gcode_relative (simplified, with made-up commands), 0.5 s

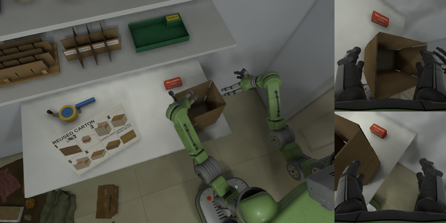R 690 -110 245, 56 36 -74, 54 -84 0, 126, tips 18 -74 147, 18 74 147, -18 74 147, -18 -75 147. L 656 216 297, 52 -41 -75, 4 -87 50, 126, tips 19 74 146, 18 -74 147, -18 -74 147, -18 74 147. Base. Camera 187 501 1335, 39 -16 -91, -35 -93 1

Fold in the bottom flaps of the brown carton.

T1 G91 G1 X2.3 Y23.5 Z0.8 A0.0 B0.0 C0.5 S126.1
T2 G91 G1 X1.5 Y-19.6 Z-0.5 A-0.1 B0.8 C0.5 S126.1
